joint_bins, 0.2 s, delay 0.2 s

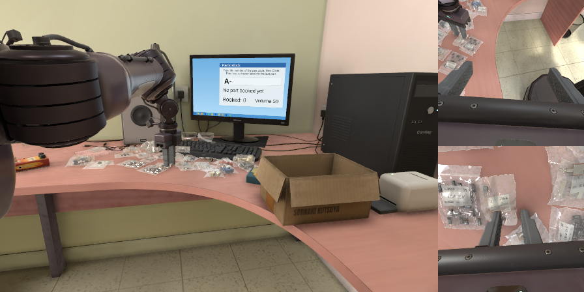R joints 98 15 -129 33 -75 35 -132, 657 -289 13, 0 0 -100, 88 -47 0, 28. L joints 108 41 -88 83 -64 56 -123, 512 40 278, -20 -79 -58, -98 21 5, 110. Torso joints 540. Camera -236 -384 321, 96 -10 -26, -10 -99 1

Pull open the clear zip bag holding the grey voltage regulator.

128 128 128 128 128 128 128 64 128 128 128 128 128 128 128 255 128
